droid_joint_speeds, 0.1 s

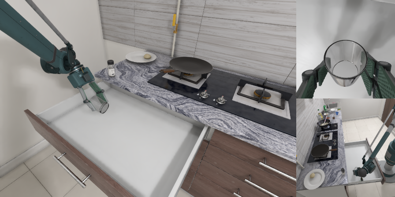R joints -30 40 137 -28 104 116, 773 268 809, 1 -51 -86, 100 2 1, 75. Torso joints 69. Camera 304 -317 1359, 71 38 -59, 49 -87 3

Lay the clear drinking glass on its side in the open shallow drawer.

[-0.09, 0.14, 0.03, -0.26, 0.21, -0.02, 0.38, 0.000]
